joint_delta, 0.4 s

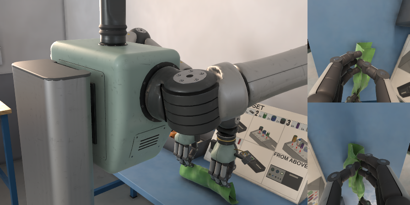R joints 104 23 -121 120 -62 -5 5, 429 -102 81, 7 0 -100, -100 4 -7, 0, tips 0 -6 143, 23 5 144, 0 12 147, -23 4 144. L joints 100 20 -114 116 -68 -6 2, 436 65 84, 8 0 -100, 100 -4 8, 0, tips 0 5 143, 23 -2 145, 0 -11 148, -23 -2 144. Torso joints 796. Base. Camera -395 -619 647, 66 69 -30, 73 -68 2

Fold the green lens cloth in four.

R486484477549511419554501t500505498i500499500m500493497r500500500 L486493475548515427547501t500492496i500500500m500510497r500501499 B500500500
